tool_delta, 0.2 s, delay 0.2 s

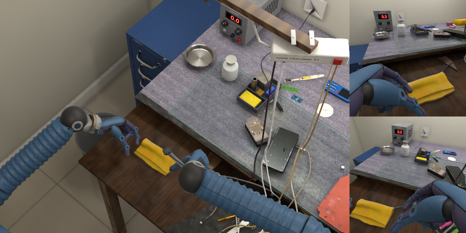R -22 1583 856, -49 82 30, 71 17 69, 20, tips 17 16 144, 15 66 142, 6 35 77, -9 31 71. L -191 1681 977, 49 76 -42, -61 -5 -79, 22, tips 16 -15 144, 14 -70 142, 6 -34 79, -9 -31 70. Camera 1731, -2 84 55, 100 2 0

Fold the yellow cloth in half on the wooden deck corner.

R500500500500500500499t499500499i500500500m501500501r500500500 L509490430500500500501t499502499i501500500m500500501r500500500
